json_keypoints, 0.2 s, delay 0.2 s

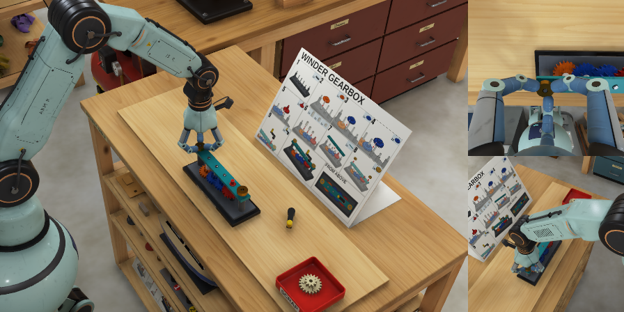R 463 -74 94, 0 1 -100, -60 -80 0, 22, tips 0 -20 131, 15 8 130, -15 13 132. Base. Camera -288 -1022 1222, 49 53 -69, 75 -66 2
{"arm": {"points": [463.3, -74.9, 213.9, 475.6, -57.5, 94.0, 450.4, -91.1, 93.8], "thumb": [0.0, -19.6, 131.4], "index": [15.5, 8.1, 130.2], "middle": [-14.9, 13.1, 132.1]}, "base": [0.0, 0.0, 0.000]}

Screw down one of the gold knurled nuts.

{"arm": {"points": [464.1, -74.1, 213.9, 476.4, -56.9, 94.0, 451.1, -90.1, 93.9], "thumb": [0.0, -20.5, 131.4], "index": [16.4, 8.3, 130.3], "middle": [-16.0, 14.1, 132.1]}, "base": [-0.2, 0.2, 0.000]}
